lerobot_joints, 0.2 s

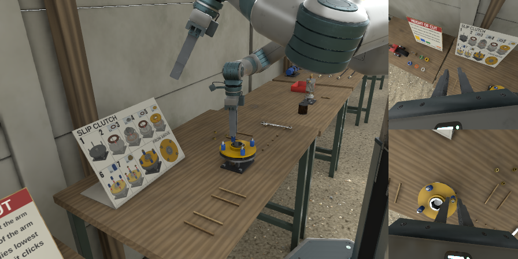R joints 51 30 -72 108 -123 96 83, 515 -117 125, 0 0 -100, -20 -98 0, 24. L joints 82 47 -64 113 -114 98 60, 674 264 467, 48 1 -88, 2 -100 0, 28. Torso joints 928. Base. Camera 544 1033 628, 11 -91 -39, -99 -10 -5
{"right_j1.pos": 50.8, "right_j2.pos": 30.1, "right_j3.pos": -72.4, "right_j4.pos": 108.4, "right_j5.pos": -123.0, "right_j6.pos": 96.1, "right_j7.pos": 82.8, "right_grip.pos": 19, "left_j1.pos": 82.3, "left_j2.pos": 46.9, "left_j3.pos": -64.0, "left_j4.pos": 112.9, "left_j5.pos": -113.7, "left_j6.pos": 97.6, "left_j7.pos": 59.8, "left_grip.pos": 22, "t1.pos": 928.1, "forward.pos": 0.0, "left.pos": 0.0, "turn_left.pos": 0.0}

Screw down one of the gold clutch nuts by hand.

{"right_j1.pos": 50.9, "right_j2.pos": 30.0, "right_j3.pos": -72.5, "right_j4.pos": 108.3, "right_j5.pos": -122.9, "right_j6.pos": 96.0, "right_j7.pos": 82.1, "right_grip.pos": 18, "left_j1.pos": 82.3, "left_j2.pos": 46.9, "left_j3.pos": -64.0, "left_j4.pos": 112.8, "left_j5.pos": -113.7, "left_j6.pos": 97.6, "left_j7.pos": 59.8, "left_grip.pos": 22, "t1.pos": 928.1, "forward.pos": 0.0, "left.pos": 0.0, "turn_left.pos": 0.0}
